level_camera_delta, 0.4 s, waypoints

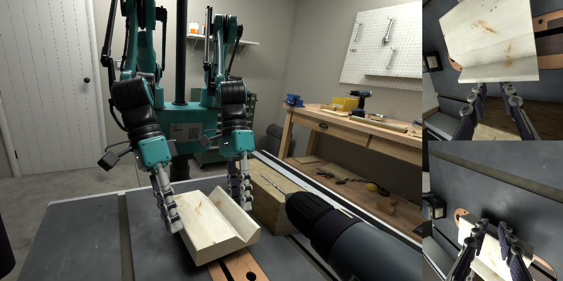R -56 289 335, 37 86 -35, -42 49 77, 24. L 89 292 414, 13 89 -45, -43 46 78, 27. Camera 358, 2 34 94, 100 -7 0

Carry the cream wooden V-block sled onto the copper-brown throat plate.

R519535500500500499499 L513534496499501501499
